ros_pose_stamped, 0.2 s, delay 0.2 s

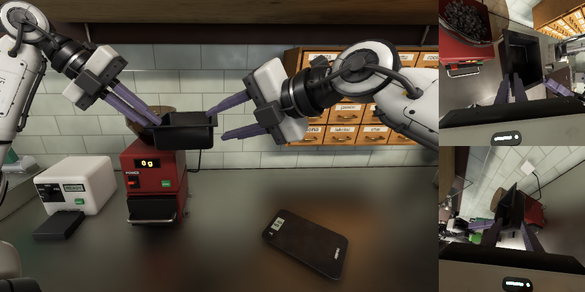R 431 337 394, 0 91 -41, 35 -39 -85, 52. L 347 479 384, 61 -32 -73, 53 -51 67, 12. Camera 137 63 506, 67 63 -38, 69 -73 0
right_pose: {position: {x: 0.4307, y: 0.3369, z: 0.3937}, orientation: {x: -0.827, y: -0.147, z: -0.098, w: 0.534}}
right_gripper: {position: 0.0521}
left_pose: {position: {x: 0.3471, y: 0.4786, z: 0.3844}, orientation: {x: 0.841, y: 0.395, z: 0.224, w: 0.295}}
left_gripper: {position: 0.0117}

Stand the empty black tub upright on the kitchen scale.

right_pose: {position: {x: 0.4306, y: 0.3424, z: 0.3912}, orientation: {x: -0.827, y: -0.147, z: -0.098, w: 0.534}}
left_pose: {position: {x: 0.3476, y: 0.4784, z: 0.3834}, orientation: {x: 0.840, y: 0.397, z: 0.216, w: 0.300}}
left_gripper: {position: 0.0003}
